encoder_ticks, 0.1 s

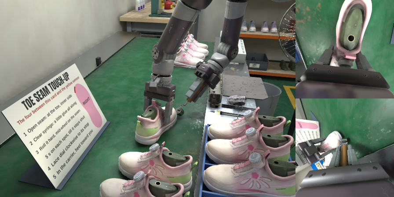R joints -2 50 63 64 -56 -44 -87, 445 -49 63, 40 60 -70, -40 -57 -72, 22. L joints -14 87 -7 72 -21 31 -62, 522 110 39, 2 19 -98, 100 -8 0, 68. Torso joints 856. Base. Camera 226 825 512, 37 -81 -46, -91 -42 0
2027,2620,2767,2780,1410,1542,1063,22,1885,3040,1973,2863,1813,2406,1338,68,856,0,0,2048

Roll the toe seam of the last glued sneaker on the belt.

2039,2631,2774,2766,1417,1512,1044,12,1881,3049,1977,2862,1808,2386,1327,57,855,0,0,2048
